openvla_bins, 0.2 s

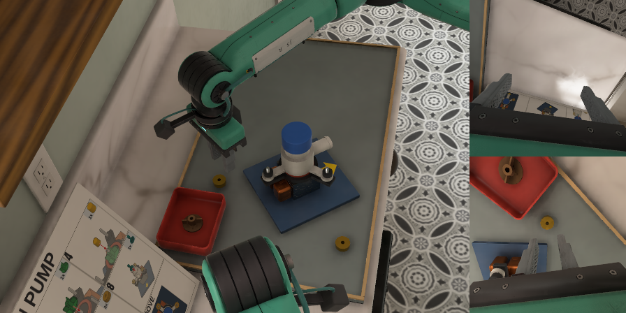R -22 4 1150, 11 61 78, -61 -58 54, 30. L 33 251 783, 10 62 78, -11 79 -61, 110. Base. Camera 980, -10 -61 -78

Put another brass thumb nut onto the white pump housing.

121 135 129 125 108 103 70 128 128 128 128 128 128 255 128 128 128
